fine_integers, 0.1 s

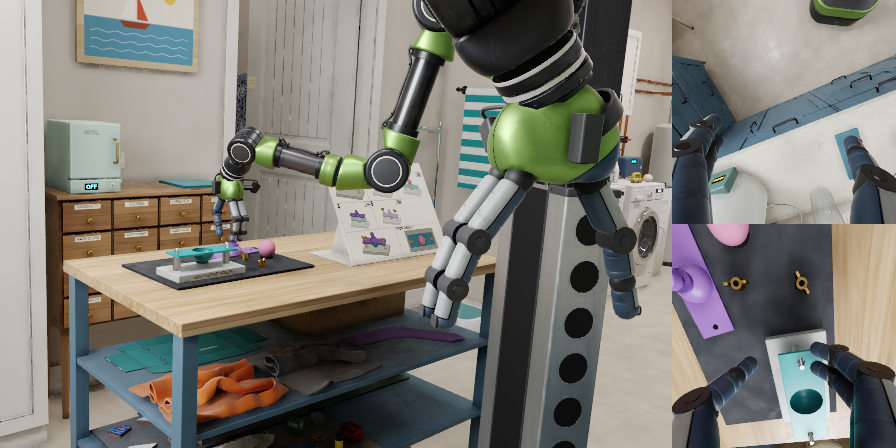R 510 -451 100, 0 0 -100, -46 89 0, 57, tips 0 -37 146, 12 36 147, -12 36 147. L 403 800 295, 0 0 -100, -100 0 0, 126, tips 0 75 145, 12 -74 147, -12 -74 147. Base. Camera 657 1205 420, -25 -95 -17, -97 24 6
51044,-45126,9991,7362,-30518,-64,5666,0,-3750,14568,1151,3639,14652,-1151,3613,14655,40279,79974,29535,22189,-22180,15,12610,0,7518,14543,1151,-7409,14653,-1152,-7409,14653,0,0,0

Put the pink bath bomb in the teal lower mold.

46626,-49568,9084,6704,-30656,-50,5766,0,-3812,14577,1152,3668,14646,-1152,3653,14653,40349,79995,29535,22197,-22195,5,12610,0,7519,14542,1152,-7410,14652,-1152,-7410,14652,-2,5,-1
